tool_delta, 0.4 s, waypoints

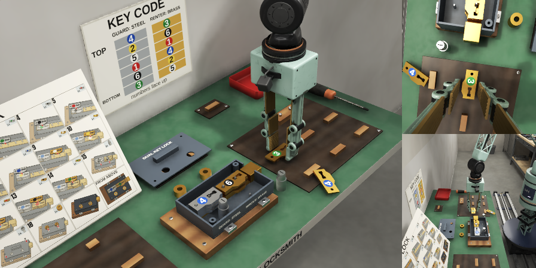R 134 713 919, 0 100 0, -69 0 73, 45. Base. Camera 750, -5 59 81, 100 8 0

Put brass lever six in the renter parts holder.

R513498449 B500500500
